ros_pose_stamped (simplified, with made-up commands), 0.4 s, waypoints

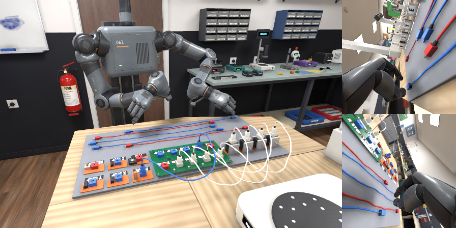R 404 -117 82, -11 -58 -81, 80 -54 28, 0, tips 17 37 123, 24 55 125, 6 44 75, -13 40 67. L 493 364 50, 20 68 -70, -96 -1 -28, 11, tips 17 -27 124, 25 -65 125, 6 -44 75, -13 -40 66. Base. Camera 1139 -344 444, -80 44 -41, 49 87 -1
right_pose: {position: {x: 0.4041, y: -0.1174, z: 0.0817}, orientation: {x: 0.858, y: 0.411, z: -0.181, w: 0.249}}
right_gripper: {position: 0.0000}
right_thumb: {thumb_x: 0.0168, thumb_y: 0.0371, thumb_z: 0.1233}
right_index: {index_x: 0.0242, index_y: 0.0552, index_z: 0.1246}
right_middle: {middle_x: 0.0056, middle_y: 0.0439, middle_z: 0.0751}
right_ring: {ring_x: -0.0131, ring_y: 0.0403, ring_z: 0.0668}
left_pose: {position: {x: 0.4934, y: 0.3642, z: 0.0498}, orientation: {x: -0.691, y: 0.612, z: 0.166, w: 0.347}}
left_gripper: {position: 0.0108}
left_thumb: {thumb_x: 0.0170, thumb_y: -0.0272, thumb_z: 0.1238}
left_index: {index_x: 0.0251, index_y: -0.0649, index_z: 0.1247}
left_middle: {middle_x: 0.0056, middle_y: -0.0440, middle_z: 0.0746}
left_ring: {ring_x: -0.0131, ring_y: -0.0403, ring_z: 0.0664}
base: {forward: 0.0000, left: 0.0000, turn_left: 0.000}

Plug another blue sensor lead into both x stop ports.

right_pose: {position: {x: 0.3799, y: -0.1111, z: 0.0446}, orientation: {x: 0.815, y: 0.432, z: -0.240, w: 0.302}}
right_thumb: {thumb_x: 0.0161, thumb_y: 0.0369, thumb_z: 0.1236}
right_index: {index_x: 0.0243, index_y: 0.0554, index_z: 0.1247}
right_middle: {middle_x: 0.0056, middle_y: 0.0439, middle_z: 0.0756}
right_ring: {ring_x: -0.0133, ring_y: 0.0400, ring_z: 0.0663}
left_pose: {position: {x: 0.4934, y: 0.3640, z: 0.0497}, orientation: {x: -0.691, y: 0.612, z: 0.166, w: 0.347}}
left_gripper: {position: 0.0102}
left_thumb: {thumb_x: 0.0171, thumb_y: -0.0271, thumb_z: 0.1238}
left_index: {index_x: 0.0250, index_y: -0.0648, index_z: 0.1243}
left_middle: {middle_x: 0.0056, middle_y: -0.0440, middle_z: 0.0742}
left_ring: {ring_x: -0.0134, ring_y: -0.0409, ring_z: 0.0657}
base: {forward: 0.0001, left: 0.0000, turn_left: 0.000}
